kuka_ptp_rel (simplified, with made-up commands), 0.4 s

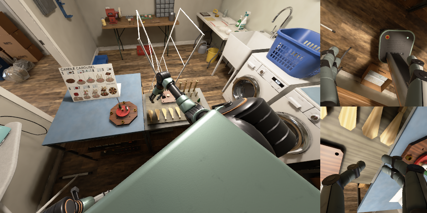R joints 21 21 79 32 -92 -89, 555 -339 927, 15 20 -97, 5 98 21, 31, tips 0 -25 146, 12 23 147, -12 23 147. L joints -36 5 138 2 -102 92, 225 256 924, 0 4 -100, -3 -100 -4, 126, tips 0 75 145, 12 -74 147, -12 -74 147. Torso joints 846. Base. Camera 109 -45 1597, 45 -35 -82, -61 -79 0

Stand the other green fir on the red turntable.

R: PTP_REL {A1 -6.64, A2 12.09, A3 2.50, A4 8.20, A5 1.73, A6 14.76}
R: GRIP(30.9)
